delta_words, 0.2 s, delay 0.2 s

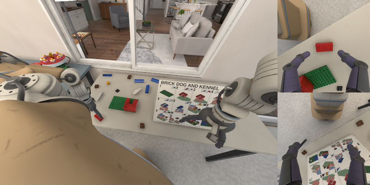R 248 395 134, 0 100 0, -74 0 67, 126, tips 0 -74 146, 0 74 147. L -293 567 314, 0 100 0, -81 0 58, 76, tips 0 47 145, 0 -46 146. Base. Head 42 48. Camera 638, 0 75 67, 100 0 0

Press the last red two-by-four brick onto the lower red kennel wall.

R right 0 tipaway 0 L down 32 away 2 tipaway 0 open 1t500500500i500500500 B500500500 E499500
